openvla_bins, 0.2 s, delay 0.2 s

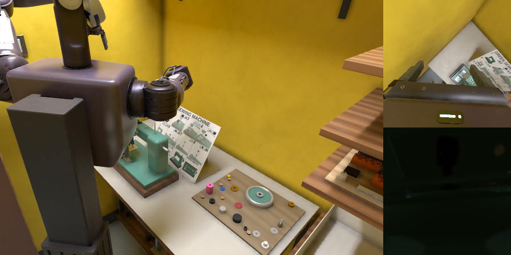R -324 128 1233, -5 87 49, 68 38 -62, 18. L -472 -394 1218, 0 63 78, 99 9 -7, 110. Base. Camera 822, 6 -87 -48

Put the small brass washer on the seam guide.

128 132 130 128 128 128 0 128 128 128 128 128 128 255 128 128 128
